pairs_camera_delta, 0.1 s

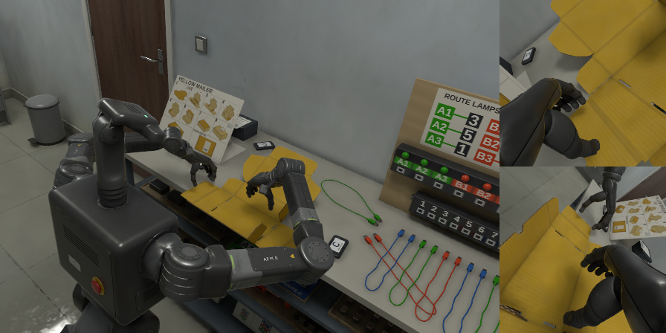R 38 117 1373, 0 76 65, -72 -45 52, 78, tips 15 0 124, 21 93 125, 4 93 125, -13 94 122, -27 91 108. L -180 55 1551, 3 91 42, -82 26 -51, 61, tips 15 -9 125, 21 -85 125, 4 -86 125, -12 -86 122, -28 -89 109. Base. Camera 1805, 7 -84 -54

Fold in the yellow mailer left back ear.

R: position x=-5 y=+17 z=+26 rotation rx=+0.6 ry=-2.5 rz=-3.4 grip=+1 thumb thumb_x=+0 thumb_y=+0 thumb_z=+0 index index_x=+0 index_y=+0 index_z=+0 middle middle_x=+0 middle_y=+0 middle_z=+0 ring ring_x=+0 ring_y=+0 ring_z=+0 little little_x=-1 little_y=+4 little_z=-2 | L: position x=-1 y=-1 z=+1 rotation rx=+0.0 ry=-0.2 rz=-0.4 grip=+1 thumb thumb_x=+0 thumb_y=+0 thumb_z=+0 index index_x=+0 index_y=+0 index_z=+0 middle middle_x=+0 middle_y=+0 middle_z=+0 ring ring_x=+0 ring_y=+0 ring_z=+0 little little_x=+0 little_y=+1 little_z=+0 | base forward=+0 left=+0 turn_left=+0.0
